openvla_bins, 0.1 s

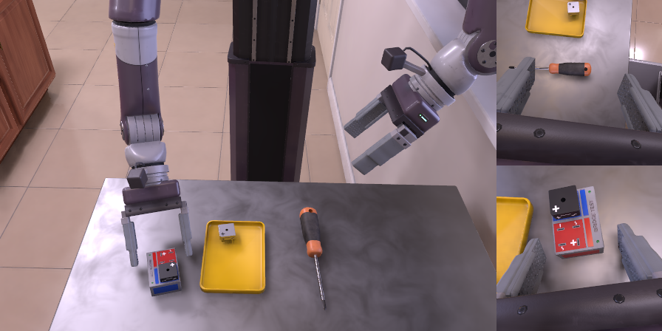R -151 153 770, 16 99 -5, -97 15 -18, 82. L 178 -33 713, -66 58 47, 5 -59 80, 94. Camera 660, 1 -74 -67

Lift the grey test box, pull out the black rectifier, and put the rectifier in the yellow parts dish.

128 128 128 128 128 128 114 128 128 128 128 128 128 255
